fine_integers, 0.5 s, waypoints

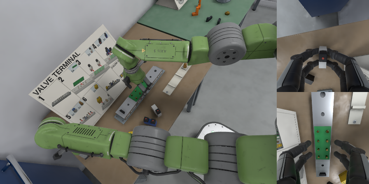R 552 105 64, 0 0 -100, -100 -4 0, 61, tips 18 -38 146, 18 39 146, -18 39 146, -18 -39 146. L 574 450 24, 0 0 -100, 98 -20 0, 13, tips 18 14 145, 18 -15 145, -18 -15 145, -18 14 145. Base. Camera 228 330 699, 42 -28 -86, -77 -61 -18
55247,10466,6441,-22645,21732,2,6106,1842,-3841,14626,1842,3865,14647,-1842,3868,14647,-1842,-3895,14622,57415,45021,2364,-24337,-19843,21,1313,1843,1433,14497,1842,-1479,14500,-1842,-1498,14494,-1842,1418,14507,0,0,0

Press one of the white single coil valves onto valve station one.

52249,4199,10348,-28243,13730,-18,6158,1843,-3863,14628,1842,3899,14650,-1842,3902,14650,-1842,-3945,14626,57380,44891,2680,-24337,-19843,13,0,1843,-1164,13102,1842,2221,12300,-1842,2202,12294,-1842,-2176,12313,12,15,1
